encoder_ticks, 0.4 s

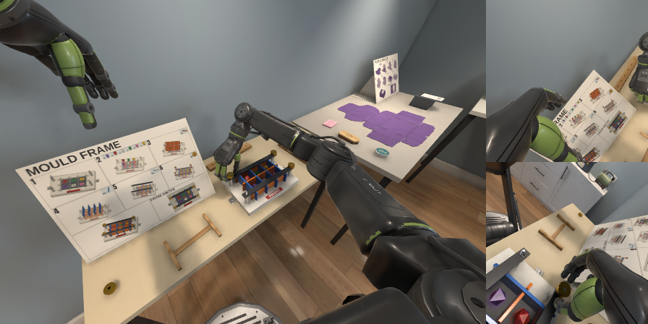R joints 76 22 -69 56 107 -94 -86, 532 -106 88, -1 0 -100, -49 87 0, 34, tips 15 23 125, 24 72 125, 6 71 125, -10 41 66, -22 39 59. L joints 124 36 -77 101 90 -102 64, 443 127 424, 0 0 -100, -100 0 0, 96, tips 15 12 123, 21 -106 124, 4 -106 125, -13 -107 122, -28 -104 102. Torso joints 355. Base. Camera 103 -24 549, 70 -22 -68, -29 -96 0
2909,2298,1265,2683,3268,980,1070,34,15,23,125,24,72,125,6,71,125,-10,41,66,-22,39,59,3463,2461,1173,3195,3073,890,2780,96,15,12,123,21,-106,124,4,-106,125,-13,-107,122,-28,-104,102,355,0,0,2048

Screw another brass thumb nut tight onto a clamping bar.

2910,2300,1265,2686,3263,984,1069,19,15,31,125,24,65,125,6,63,125,-10,41,66,-21,39,60,3463,2461,1173,3195,3073,890,2780,96,15,12,123,21,-106,124,4,-106,125,-13,-107,122,-28,-104,102,355,0,0,2048
